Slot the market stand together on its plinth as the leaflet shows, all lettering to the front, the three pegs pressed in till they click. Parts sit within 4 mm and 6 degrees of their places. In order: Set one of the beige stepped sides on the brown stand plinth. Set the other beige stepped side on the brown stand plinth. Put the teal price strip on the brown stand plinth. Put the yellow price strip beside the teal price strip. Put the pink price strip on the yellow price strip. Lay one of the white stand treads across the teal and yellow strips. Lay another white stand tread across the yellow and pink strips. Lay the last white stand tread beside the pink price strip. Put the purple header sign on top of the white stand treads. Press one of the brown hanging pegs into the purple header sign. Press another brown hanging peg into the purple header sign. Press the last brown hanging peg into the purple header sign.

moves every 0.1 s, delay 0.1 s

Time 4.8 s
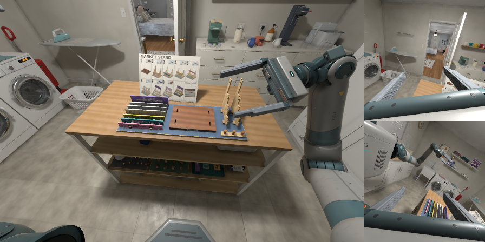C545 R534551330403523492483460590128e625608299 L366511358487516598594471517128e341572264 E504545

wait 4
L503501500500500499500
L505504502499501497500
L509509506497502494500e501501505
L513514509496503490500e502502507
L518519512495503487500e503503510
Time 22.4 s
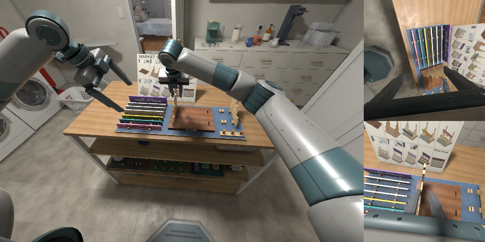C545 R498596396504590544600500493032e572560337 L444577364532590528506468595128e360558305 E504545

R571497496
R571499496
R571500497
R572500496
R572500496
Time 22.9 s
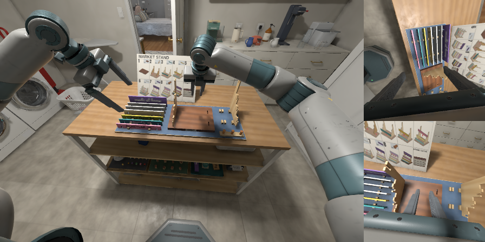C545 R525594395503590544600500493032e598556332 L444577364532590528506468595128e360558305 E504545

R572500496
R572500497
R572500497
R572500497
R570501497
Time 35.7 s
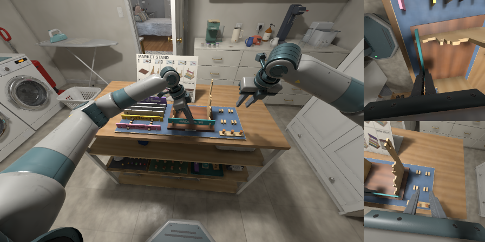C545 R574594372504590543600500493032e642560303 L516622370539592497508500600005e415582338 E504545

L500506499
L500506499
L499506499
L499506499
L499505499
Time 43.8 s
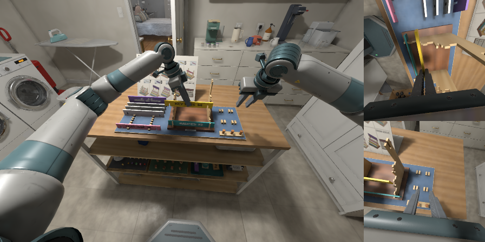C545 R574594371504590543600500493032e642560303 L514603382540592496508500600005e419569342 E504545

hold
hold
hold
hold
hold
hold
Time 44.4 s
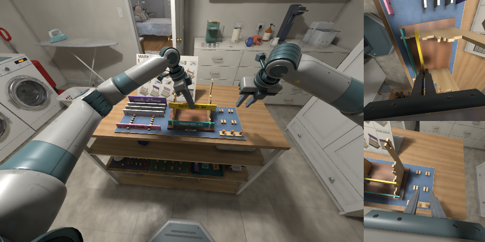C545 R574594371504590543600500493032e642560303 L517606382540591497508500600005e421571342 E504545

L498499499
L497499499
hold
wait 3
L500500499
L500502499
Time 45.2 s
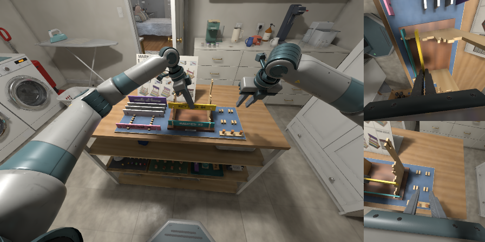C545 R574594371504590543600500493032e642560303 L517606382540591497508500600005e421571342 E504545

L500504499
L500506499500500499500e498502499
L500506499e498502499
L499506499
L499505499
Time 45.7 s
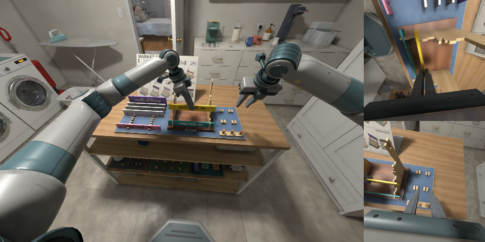C545 R574594371504590543600500493032e642560302 L517608382541591497508500600005e420572341 E504545

L499506499
L499506499
L499506499
L499506499
L499506499
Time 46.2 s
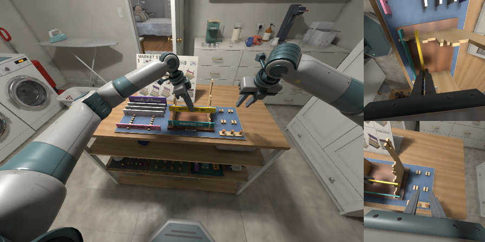C545 R574594371504590543600500493032e642560303 L517611382541591497508500600005e420574341 E504545

L499506499
L499506499
L499506499
L499506498
L499506498
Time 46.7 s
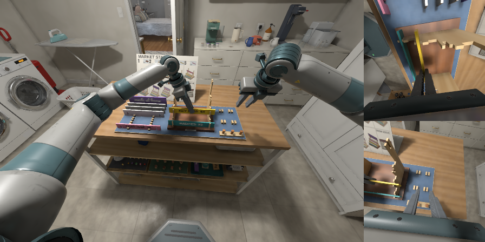C545 R574594371504590543600500493032e642560303 L517614382541591497508500600005e420575341 E504545

L500506499
L500504499
L499502499
hold
hold
L499500499500500500516
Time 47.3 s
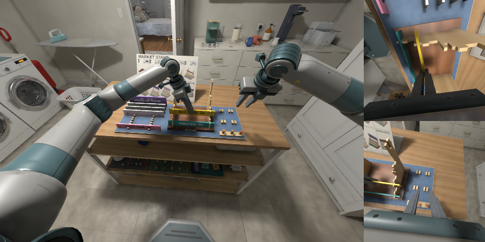C545 R574594372504590543600500493032e642560303 L517616382541591497508500600005e420576341 E504545

hold
hold
L500499499
hold
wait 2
L497488499
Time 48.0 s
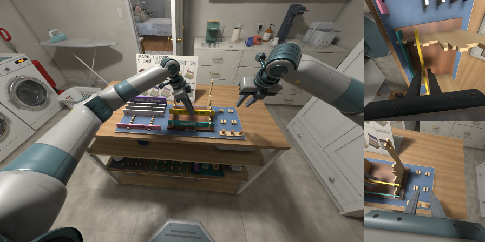C545 R574594371504590543600500493032e642560303 L517616382541591497508500600021e420577340 E504545

L493476499
L485462500
L476456501
L460463502
L446475503
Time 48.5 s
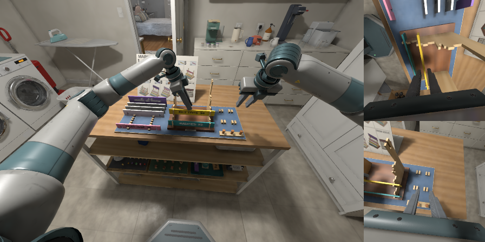C545 R574594371504590543600500493032e642560303 L512605383541591497507500600021e418572341 E504545

L436489504500500501500
L431495504
L430499503e453498481
L430502501500500501500
L431507496
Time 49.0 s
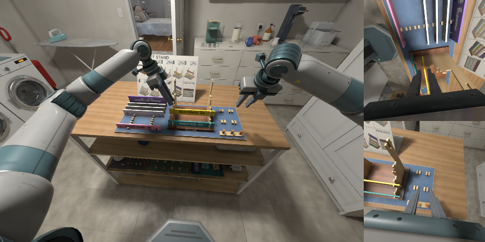C545 R574594371504590543600500493032e642560302 L487601384540592497507500600021e401569335 E504545

L433513490500500501500
L437520482
L441525476500500501500
L444529471
L447531469500500502500
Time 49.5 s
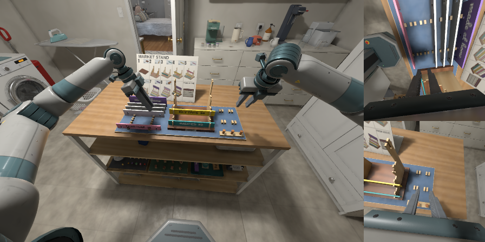C545 R574594372504590543600500493032e642560303 L461608379539592498507499600021e381572323 E504545

L453534472
L462537476
L474538484e481512476
L486537491e490511485
L494532496
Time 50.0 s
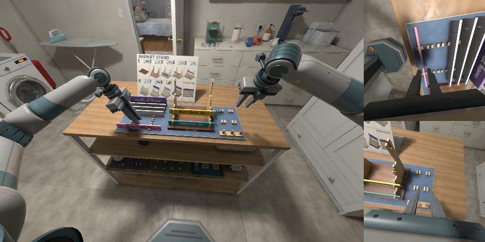C545 R574594372504590543600499493032e642560303 L444623370538592498507499600021e366578308 E504545

L499527498
L500517499
L500509498
hold
hold
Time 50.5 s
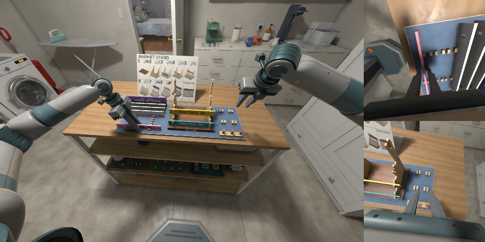C545 R574594372504590543600499493032e642560303 L443632369538593497507500600021e364581305 E504545

hold
hold
hold
L501499499
L502498500
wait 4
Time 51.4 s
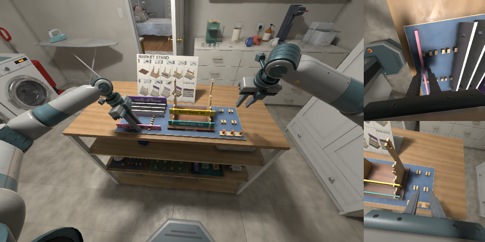C545 R574594372504590543600499493032e642560303 L444632369538593498507500600021e365581306 E504545

L500499499500500500479
hold
hold
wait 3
L500488499
L501475500
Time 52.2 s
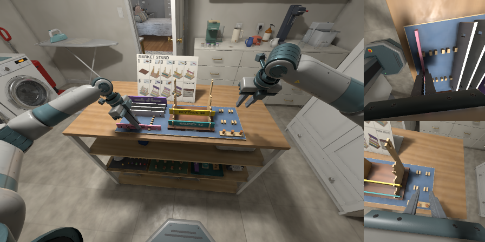C545 R574594372504590543600499493032e642560303 L444632369538593497507500600005e365581306 E504545

L501461506
L503453514
L504449528
L506449539
L507450547
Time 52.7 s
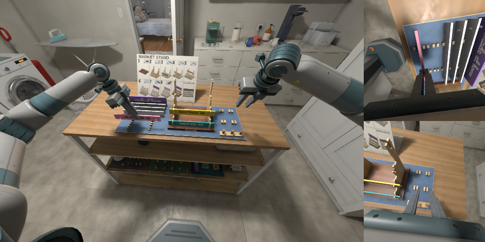C545 R574594372504590543600499493032e642560303 L444616375538592498507500600005e367576311 E504545

L508451550
L512452549
L518455546e545468537
L534464534
L550476521
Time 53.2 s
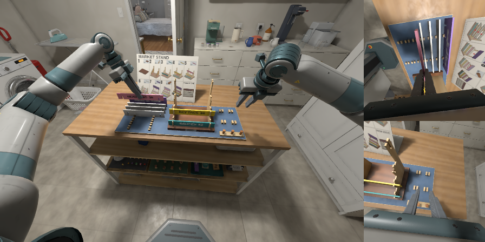C545 R574594372504590543600499493032e642560303 L449597395538592497507501600005e383565326 E504545

L562487508
L568494499
L570497495
L571498493e543500518
L571499493e544497517
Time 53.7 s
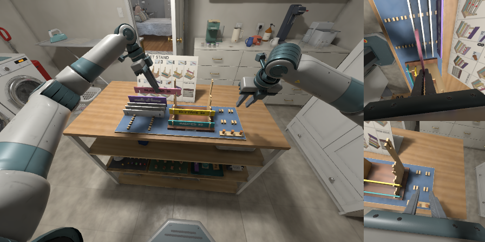C545 R574594371504590543600499493032e642560303 L474592398537593497507500600005e399561336 E504545

L571499493
L571499493
L570499493
L567499493
L561501493
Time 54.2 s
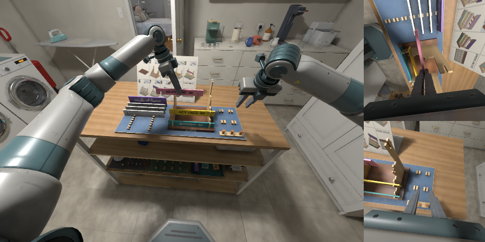C545 R574595371504590543600499493032e642560302 L503593396537593497507500600005e418560342 E504545

L545507495
L528512496
L512512498
hold
hold
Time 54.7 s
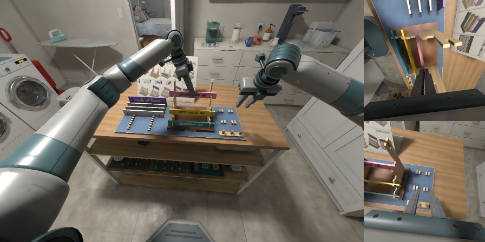C545 R574595371504590543600500493032e642560302 L518596395537593498507500600005e431561344 E504545

hold
L499499498
hold
L498500499
L497502499499501500500
L497504499
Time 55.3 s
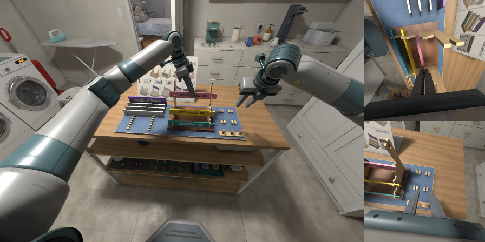C545 R574595371504590543600500493032e642560302 L518597395538593498507500600005e431562344 E504545

L498505498
L499505498
L499505499
L499506499
L499506499
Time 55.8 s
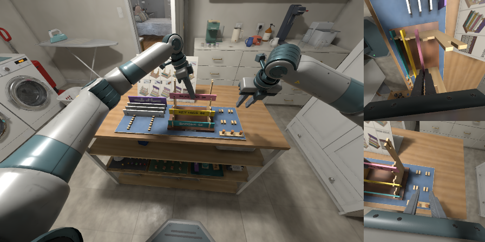C545 R574595371504590543600500493032e642560302 L518599395537593496508501600005e431563344 E504545

L499506499
L499505499
L499506499
L499506499
L499506499
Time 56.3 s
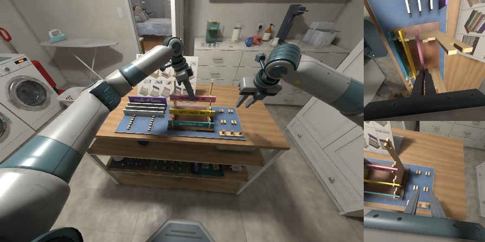C545 R574595371504590543600500493032e642560302 L518602395537593496508501600005e431565344 E504545

L498506499
L499506498e500500500
L499506498e500501500
L499506498
L499506498
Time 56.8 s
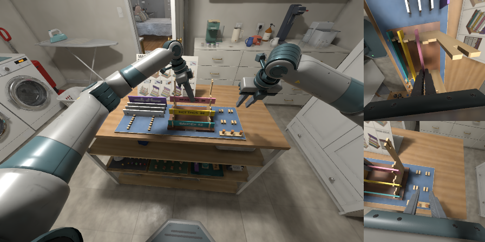C545 R574595371504590543600500493032e642560302 L518605395538593497508500600005e430566344 E504545

L499505499
hold
hold
L499500499500500500515
hold
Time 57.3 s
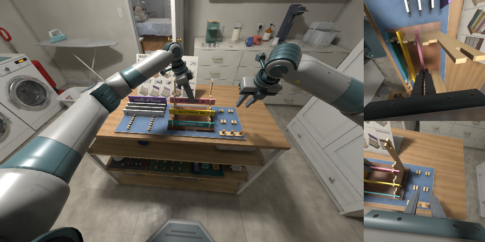C545 R574594371504590543600500493032e642560303 L518606395538593497508501600005e430567344 E504545

hold
hold
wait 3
L498499498
hold
L497499498
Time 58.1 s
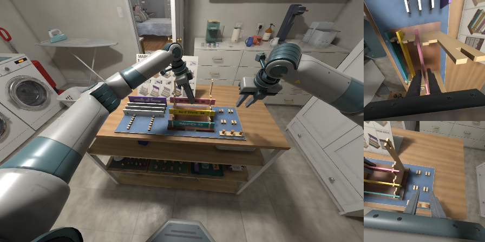C545 R574594371504590543600500493032e642560302 L518606395538593496508501600020e430567344 E504545

hold
hold
hold
L497488499
L493476500
L485461500
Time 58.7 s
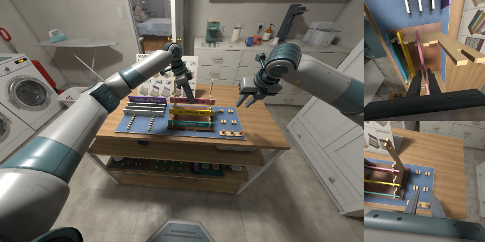C545 R574594371504590543600500493032e642560302 L517606394538593496508501600020e429567344 E504545

L474456500500500502500
L458463502501500504500
L444477503501500507500
L433490504501500509500
L428497504500500510500e466487493
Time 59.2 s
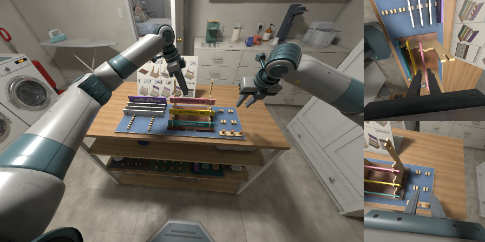C545 R574594371504590543600500493032e642560303 L506592396534594498507500600020e423558344 E504545

L426500504501500510500
L426503504501500511500
L428511502501501511500
L431520500501501511500
L436531497500500511500
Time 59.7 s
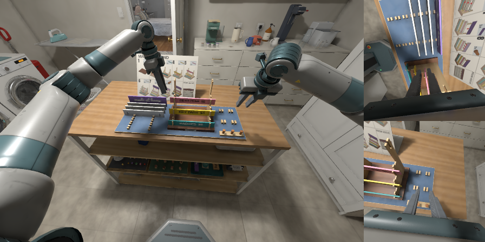C545 R574594371504590543600500493032e642560303 L477592397521598499508500600020e408555339 E504545

L440539495500500511500
L444545494501500511500
L447546494501500510500
L456546494501500508500e478519487
L467544495500500506500e484518489
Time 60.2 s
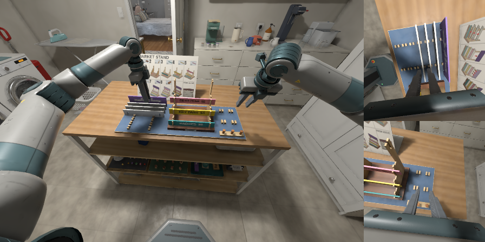C545 R574594371504590543600500493032e642560302 L452608396506600500508500600020e394561333 E504545

L480538497500500504500e491514493
L490531498
L497519499
hold
hold
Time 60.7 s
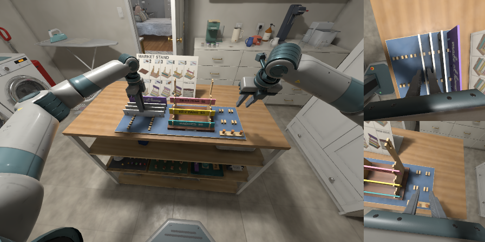C545 R574594371504590543600499493032e642560302 L444623395500600499508501600020e390567330 E504545

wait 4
L501499499
hold
hold
hold
L500499499501500500480
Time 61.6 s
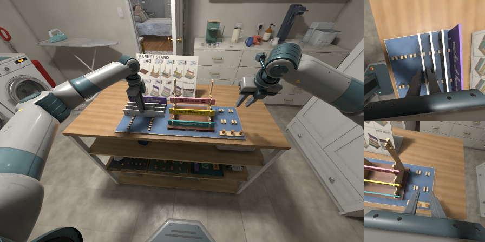C545 R574594372504590543600499493032e642560303 L444624395500600500508500600020e390567330 E504545

hold
hold
L500499499500500500500
hold
hold
L500487499
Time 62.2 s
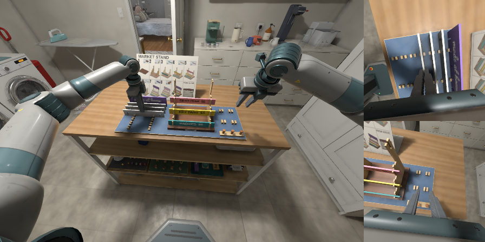C545 R574594372504590543600499493032e642560303 L444624395500600500508500600005e389568330 E504545

L500475497501500500500
L503464487505500499500
L505462473510500499500
L509466458516500499500
L512472449520500498500
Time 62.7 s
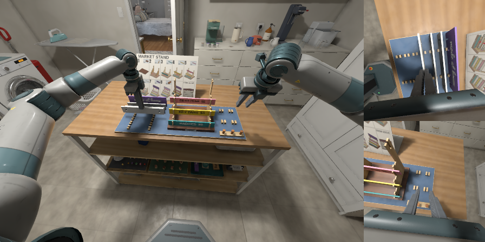C545 R574594371504590543600500493032e642560302 L445615392500600505508495600005e386564328 E504545

L518481449522500498500
L524487455523500498500
L532493467524500498500
L539498478524501498500
L544501486525501497500
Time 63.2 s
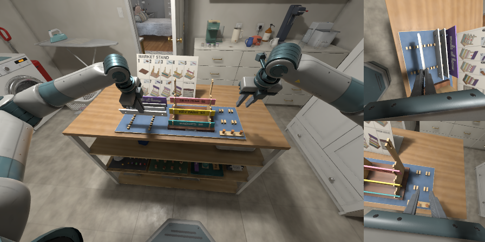C545 R574594372504590543600499493032e642560303 L452607375502593536507464593005e375565320 E504545

L547502491525501497500
L548502492525500497500
L549502493525500497500
L548502493526500497500
L548501493526501498500e548528520
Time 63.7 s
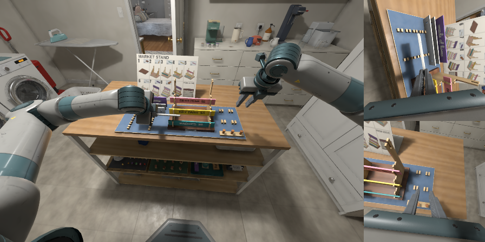C545 R574594372504590543600499493032e642560303 L471608371505575566506434575005e385574326 E504545

L548501492526501498500
L547500492526500498500
L547502493526500497500
L546503494526500497500
L546505496526500497500e553528506
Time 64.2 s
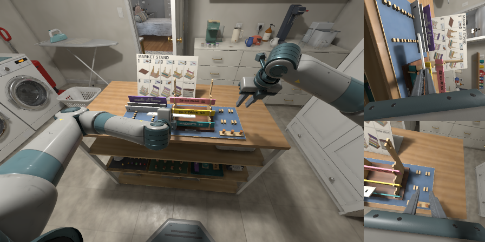C545 R574594372504590543600499493032e642560303 L490609369506547588504411546005e405586333 E504545

L545506497526500498500e550532501
L543507498525500498500e544541492
L540508498524501498500e536549483
L532510499519501498500e524547479
L522511500514501499500e513540479
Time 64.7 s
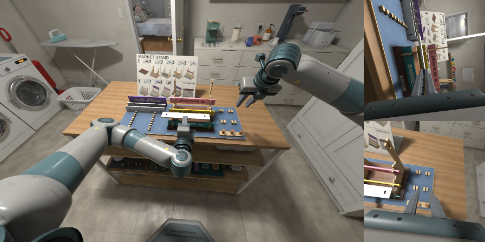C545 R574595372504590543600500493032e642560303 L508613368507513599501401513005e425601333 E504545

L512508501508501499500e505526485
hold
L501501500
hold
hold
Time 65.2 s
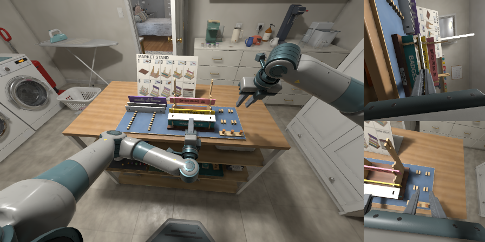C545 R574594372504590543600500493032e642560303 L515616368508500600500400500005e429612327 E504545

hold
hold
L498499499
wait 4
L499501500e499504497
L499503501499499500500e498508494
L499505501e497512491
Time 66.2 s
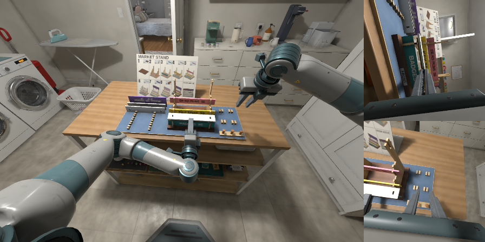C545 R574594372504590543600500493032e642560303 L514616369508500600500400500005e428612327 E504545

L499505500e497513490
L499505499500500500500e496513490
L499504499e496513490
L499505499e496514489
L499505499e497513490
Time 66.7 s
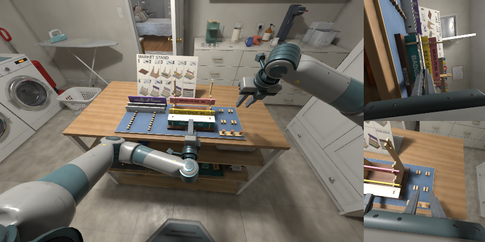C545 R574595372504590543600500493032e642560303 L514619369508501600500400501005e427617323 E504545

Le497510492
L499501499
hold
hold
L499500499500500500515
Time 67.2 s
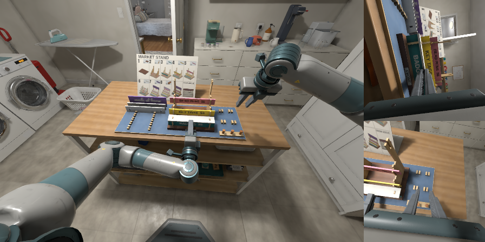C545 R574594372504590543600500493032e642560303 L514620369507501600500400501005e427621320 E504545

hold
hold
hold
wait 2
L497497491498500500500e497508493
L493496485495500500500e495515486
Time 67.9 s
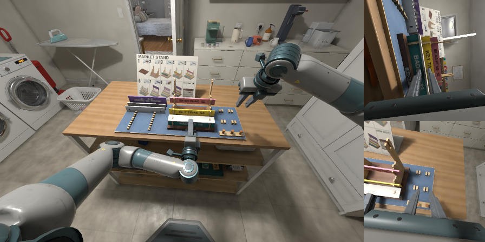C545 R574594372504590543600500493032e642560303 L514620369507501600500400501020e427621320 E504545

L486493487490500501500e491517483
L480490495485500501500e487511487
L475487502480500502500e486500496
L472487505478500502500e486491505
L470487505477500502500e486484510
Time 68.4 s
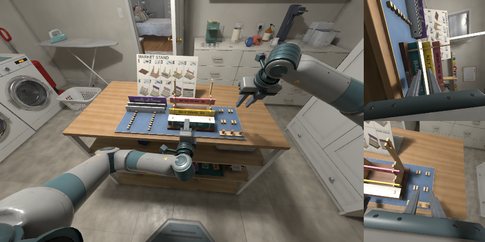C545 R574594372504590543600500493032e642560303 L508617367507520598502402520020e423626316 E504545

L468489505476500502500
L466492505476500502500
L463495505476500502500e476475512
L461498506476500501500e472474511
L458500506476500502500
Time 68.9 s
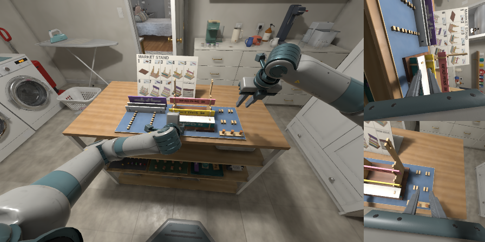C545 R574595372504590543600500493032e642560303 L495614369506552585505414551020e416618320 E504545

L457501505476500502500e468475506
L457502505476500502500e463466507
L457501505476500502500e458456508
L457501505475499502500e456448508
L456500507475499502500e456445505
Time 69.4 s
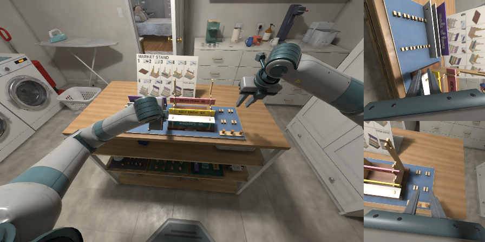C545 R574594372504590543600500493032e642560303 L478615372505577563507436577020e402605323 E504545

L457500510475500501500e460443503
L457500516475500501500e465444502
L458499524476500501500e474448503
L461499536477500501500e490456508
L464499545478500501500e502458513
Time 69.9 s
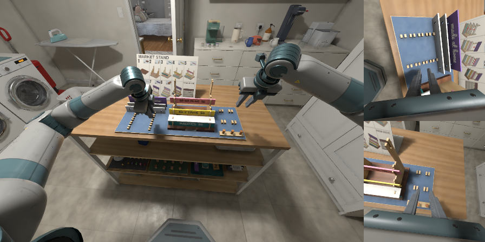C545 R574594372504590543600499493032e642560303 L460616379502594533508467594020e387583325 E504545

L467500552479500501500e517465519
L468500554481500501500e528471523
L472507549484500501500
L477516540487500501500
L486522525
